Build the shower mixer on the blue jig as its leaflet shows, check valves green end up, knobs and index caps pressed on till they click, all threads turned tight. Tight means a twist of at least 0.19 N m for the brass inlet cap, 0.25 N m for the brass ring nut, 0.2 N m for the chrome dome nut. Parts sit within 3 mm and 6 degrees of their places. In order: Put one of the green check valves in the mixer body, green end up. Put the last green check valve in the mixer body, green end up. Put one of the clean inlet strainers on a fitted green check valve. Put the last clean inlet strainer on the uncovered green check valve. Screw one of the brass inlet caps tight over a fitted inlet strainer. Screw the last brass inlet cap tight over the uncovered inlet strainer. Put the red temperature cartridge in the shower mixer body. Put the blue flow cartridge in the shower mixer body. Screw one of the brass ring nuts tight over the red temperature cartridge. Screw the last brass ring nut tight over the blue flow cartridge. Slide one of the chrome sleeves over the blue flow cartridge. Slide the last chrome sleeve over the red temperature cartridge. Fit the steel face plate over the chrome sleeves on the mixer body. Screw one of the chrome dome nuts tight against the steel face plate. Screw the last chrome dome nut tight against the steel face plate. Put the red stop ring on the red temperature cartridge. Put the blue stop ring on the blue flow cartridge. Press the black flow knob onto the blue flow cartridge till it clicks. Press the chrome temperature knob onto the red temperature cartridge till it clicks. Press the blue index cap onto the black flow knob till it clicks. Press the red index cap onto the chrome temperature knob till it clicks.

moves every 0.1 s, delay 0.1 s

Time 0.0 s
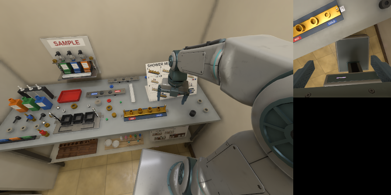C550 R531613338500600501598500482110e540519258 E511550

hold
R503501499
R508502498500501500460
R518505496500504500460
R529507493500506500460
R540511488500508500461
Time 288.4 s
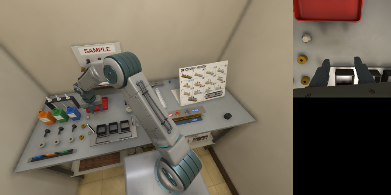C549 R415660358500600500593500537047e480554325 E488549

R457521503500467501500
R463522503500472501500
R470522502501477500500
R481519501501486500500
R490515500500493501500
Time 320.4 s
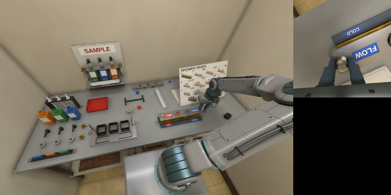C549 R599662365501600500401501515024e600553293 E488549

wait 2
R500500500500523500500
R500500500500546500500e488490508
R500500500500556500500
R500500500500556500500
R500500500500556500500
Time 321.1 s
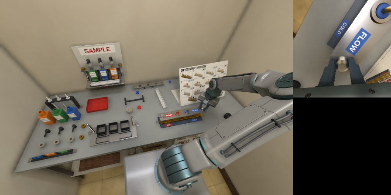C549 R599662365501600500428500570024e596549296 E488549

R500500500500557500500
R500500500500557500500
R500500500500556500500
R500500500500556500500
R500500500499556500500e485494511
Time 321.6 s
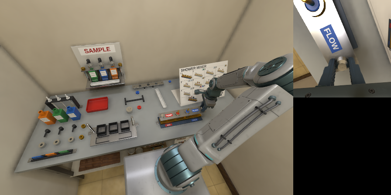C549 R599662365500600501522499598024e586543302 E488549

R500500500499557500500
R500500499499557500500
R500500499500556500500
R500500499499556500500
R500500499499556500500
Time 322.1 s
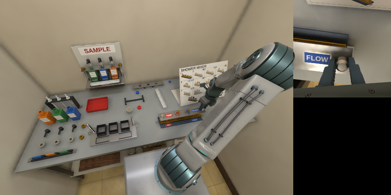C549 R599662365500600501595499532024e577540308 E488549

R500500499499556500500
R500500499500557500500
R500500499500557500500e487498510
R499500499499556500500
R499500499499556500500
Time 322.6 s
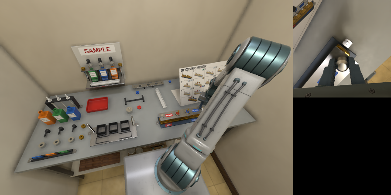C549 R599662365500600501577500436024e569539314 E488549

R499500499500556500500
R499500499500556499500
R499500499499556500500
R499500499499557500500e487502510
R499500499500557500500
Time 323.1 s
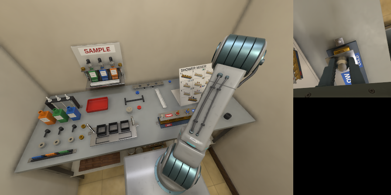C549 R599662365501600500486500401024e561539320 E488549

R499500500500556500500
R499500500500556500500
R499500500500556500500
R500500500500556500500
R500500500500557499500
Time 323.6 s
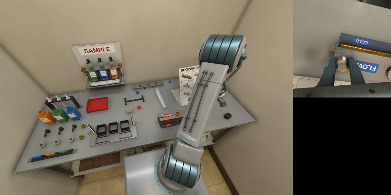C549 R599662365500600500408500460025e553540325 E488549

R500501500500557499500
R500501500500553500500e486505511
R500500500500534500500
R500500500500514500500
hold
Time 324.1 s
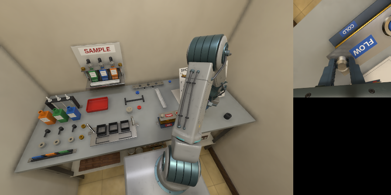C549 R599662365500600500408500538025e546542331 E488549

hold
R500500500500501500510
R500500500500501500509
hold
hold
